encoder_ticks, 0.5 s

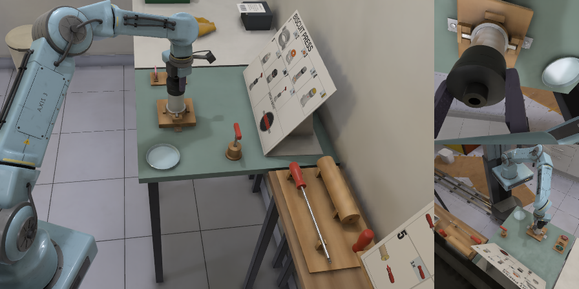R joints -7 55 -44 71 14 80 159, 668 -161 942, 0 -1 -100, -63 -77 1, 59. Torso joints 505. Base. Camera -205 -443 1690, 67 11 -74, 26 -96 8
1970,2672,1550,2859,2211,2957,3852,59,505,0,0,2048

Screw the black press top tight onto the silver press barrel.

1963,2672,1536,2865,2218,2962,3888,50,505,0,0,2048
